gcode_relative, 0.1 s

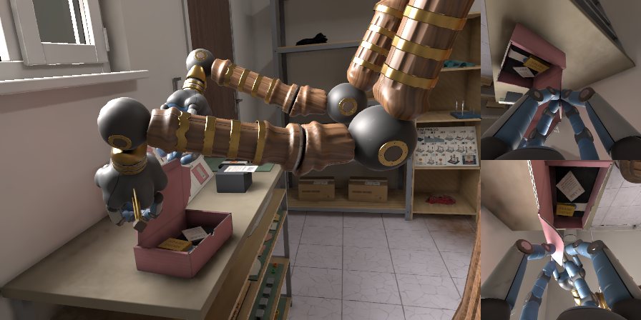R 689 -27 248, 8 64 -76, -67 60 43, 36, tips 0 -28 179, 27 0 179, 0 28 179, -28 0 179. L 713 141 164, 39 -52 -76, 27 85 -45, 4, tips 0 10 178, 11 -1 179, 0 -13 178, -12 0 178. Base. Camera 266 786 454, 29 -92 -25, -96 -28 -8

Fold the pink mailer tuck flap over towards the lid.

T1 G91 G1 X-2.2 Y-0.1 Z-4.7 A0.0 B0.0 C0.0 S36.9
T2 G91 G1 X0.0 Y0.0 Z0.0 A0.0 B0.0 C0.0 S0.0
